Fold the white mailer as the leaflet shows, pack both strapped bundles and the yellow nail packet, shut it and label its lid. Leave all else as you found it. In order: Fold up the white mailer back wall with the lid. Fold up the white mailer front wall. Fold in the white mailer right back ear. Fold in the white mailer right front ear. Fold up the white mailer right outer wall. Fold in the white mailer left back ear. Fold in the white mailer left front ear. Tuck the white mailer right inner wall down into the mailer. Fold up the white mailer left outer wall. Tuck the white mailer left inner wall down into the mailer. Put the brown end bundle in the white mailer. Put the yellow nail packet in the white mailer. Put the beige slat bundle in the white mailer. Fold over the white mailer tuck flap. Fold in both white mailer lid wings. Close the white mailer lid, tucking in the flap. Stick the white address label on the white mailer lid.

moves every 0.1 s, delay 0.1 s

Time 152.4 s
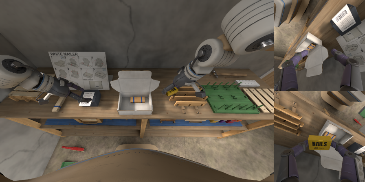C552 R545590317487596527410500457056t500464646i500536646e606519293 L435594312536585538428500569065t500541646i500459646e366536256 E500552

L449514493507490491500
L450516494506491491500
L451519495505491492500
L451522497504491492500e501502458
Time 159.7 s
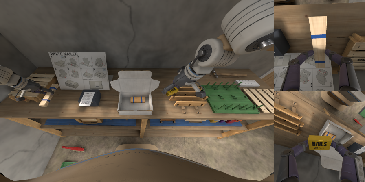C552 R546590317487596527410500457056t500464646i500536646e606519293 L357625337500596529400500500028t500523646i500478646e371540267 E500552

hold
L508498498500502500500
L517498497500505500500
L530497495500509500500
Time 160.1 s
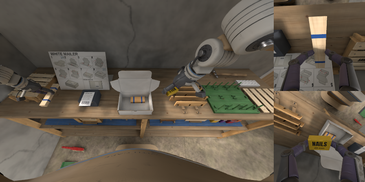C552 R546590317487596527410500457056t500464646i500536646e606519293 L360625337501596529400501503028t500523646i500478646e370540266 E500552

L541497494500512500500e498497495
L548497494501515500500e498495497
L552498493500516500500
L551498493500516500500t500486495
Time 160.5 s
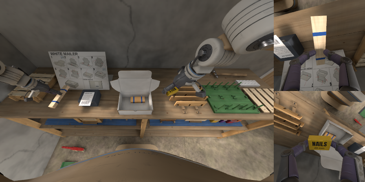C552 R546589317487596527410500457056t500464646i500536646e606519293 L375624336506595529402500520004t500512643i500492641e369539264 E500552

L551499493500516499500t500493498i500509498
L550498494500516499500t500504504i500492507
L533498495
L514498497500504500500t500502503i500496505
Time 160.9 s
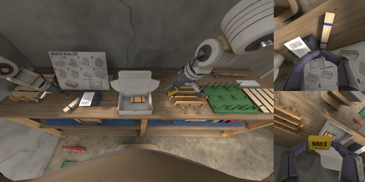C552 R545590317487596527410500457056t500464646i500536646e606519293 L395624333512596527409500541000t500511644i500494643e370539265 E500552

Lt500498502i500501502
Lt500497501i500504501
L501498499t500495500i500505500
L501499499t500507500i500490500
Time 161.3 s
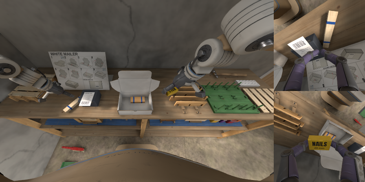C552 R545590317487596527410500457056t500464646i500536646e606518293 L396624333512596527409500541000t500510646i500494647e370539266 E500552

L499501499t500520500i500477500
L496504499500501500500t500524500i500473500
L492509498500503500500
L489513498500504500500
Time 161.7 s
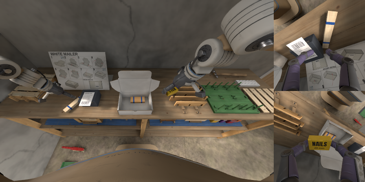C552 R545590317487596527410500457056t500464646i500536646e606519293 L395626333513596527409500542041t500530647i500473647e370539266 E500552

L487516498500504500500
L487516499500503501500
L487516499500503501500
L487515499501504500500
